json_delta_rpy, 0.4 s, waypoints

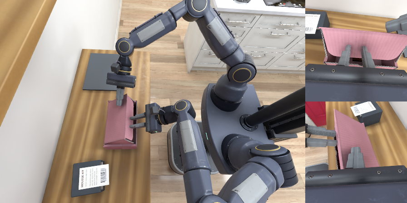R 601 -49 1035, 12 78 -61, 99 -15 0, 0. L 540 29 1006, 85 2 -53, 3 -100 0, 25. Base. Camera 502 222 1614, -7 -43 -90, -100 1 7

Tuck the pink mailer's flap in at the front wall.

{"right": {"position": {"x": -3.3, "y": 0.0, "z": -2.9}, "rotation": {"roll": -0.1, "pitch": 0.1, "yaw": 0.1}}, "left": {"position": {"x": -0.9, "y": 0.4, "z": -4.5}}, "base": {"forward": 0.0, "left": -0.2, "turn_left": 0.0}}
